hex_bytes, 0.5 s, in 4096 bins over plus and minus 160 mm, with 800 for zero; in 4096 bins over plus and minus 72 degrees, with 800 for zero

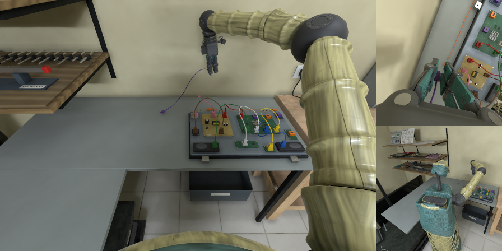R 134 384 882, 18 98 3, 11 1 -99, 15. Base. Head -12 42. Camera 1486, 0 67 74, 100 0 0

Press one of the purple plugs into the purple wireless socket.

DBD8CD912825550A7BFED800800800800800
